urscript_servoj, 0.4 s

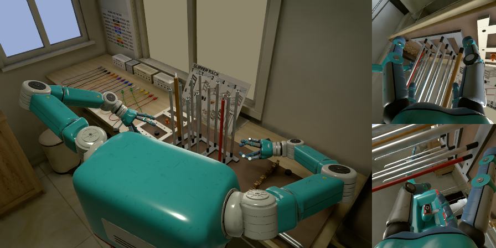R joints 68 51 -83 75 -4 67 -49, 467 -112 171, -28 95 -16, -82 -32 -47, 21, tips 0 -17 123, 97 0 108, 0 17 123, -95 0 110. L joints 96 104 -116 121 -28 37 80, 377 321 192, 23 -72 -66, 9 69 -72, 126, tips 0 73 123, 73 0 123, 0 -73 123, -73 0 123. Torso joints 443. Base. Camera -363 -321 946, 69 40 -61, 48 -88 -3
servoj([1.1809, 0.8974, -1.4450, 1.3072, -0.0764, 1.1761, -0.8473]) # right
rq_move(212) # right
set_thumb([0.000, -0.017, 0.123]) # right
set_index([0.097, 0.000, 0.108]) # right
set_middle([0.000, 0.017, 0.123]) # right
set_ring([-0.095, 0.000, 0.110]) # right
servoj([1.6739, 1.8220, -2.0233, 2.1068, -0.4848, 0.6521, 1.3984]) # left
rq_move(0) # left
set_thumb([0.000, 0.073, 0.123]) # left
set_index([0.073, 0.000, 0.123]) # left
set_middle([0.000, -0.073, 0.123]) # left
set_ring([-0.073, 0.000, 0.123]) # left
set_torso([0.443])
set_base([0.000, 0.000, 0.0000])

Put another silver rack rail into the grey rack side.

servoj([1.2617, 0.9397, -1.4800, 1.4094, -0.3639, 1.3161, -1.1053]) # right
rq_move(201) # right
set_thumb([0.000, -0.020, 0.123]) # right
set_middle([0.000, 0.020, 0.123]) # right
set_ring([-0.096, 0.000, 0.108]) # right
servoj([1.6742, 1.8222, -2.0236, 2.1075, -0.4860, 0.6514, 1.3996]) # left
set_index([0.072, 0.000, 0.123]) # left
set_ring([-0.072, 0.000, 0.123]) # left
set_base([0.000, 0.000, 0.0005])
